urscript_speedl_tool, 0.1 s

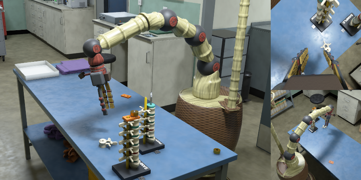R -117 593 1358, 21 98 -3, -17 1 -99, 62. Base. Camera 749, 1 35 94, 100 -2 0

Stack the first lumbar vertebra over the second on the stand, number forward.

speedl(in_tool([-0.108, 0.168, 0.102, 0.16, 0.02, -0.79]), a=5)
rq_move(136)
set_base([0.000, 0.000, 0.00])
